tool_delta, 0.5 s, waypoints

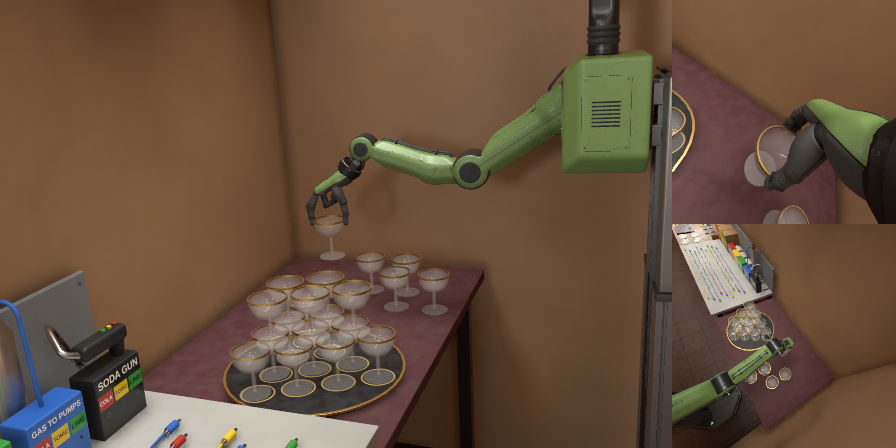R -58 520 1860, -1 100 -4, -94 0 33, 77, tips 16 2 125, 24 94 126, 6 93 125, -10 42 56. Base. Camera 774, -2 28 96, 100 8 0

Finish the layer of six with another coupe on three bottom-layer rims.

R500500500500500501485t500515500i499493501m500492500r500500500 B482498648
